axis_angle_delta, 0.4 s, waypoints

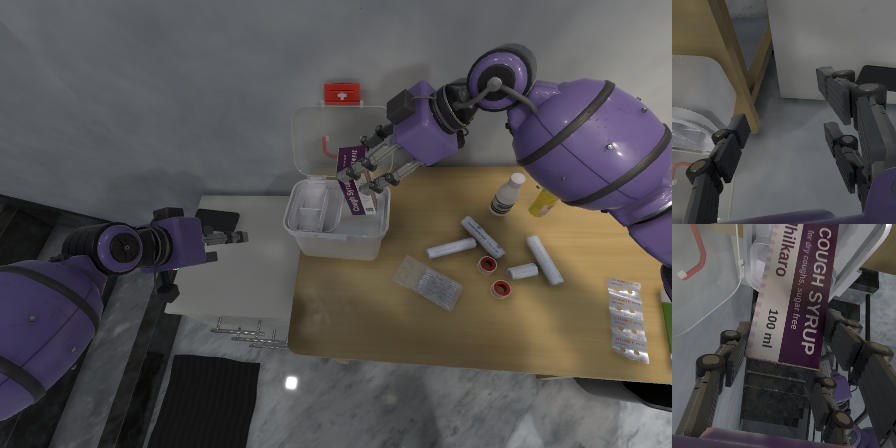R 697 224 269, 1 73 -68, -100 1 0, 59. L 594 505 152, 46 -18 -87, -10 96 -25, 71. Camera 337 186 723, 46 14 -88, 8 -99 -11

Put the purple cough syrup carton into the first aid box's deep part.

right position: 0.0 0.1 -8.7; rotation: -0.14 0.97 -0.19 0.5; gripper: 5.3
left position: 0.0 0.0 0.0
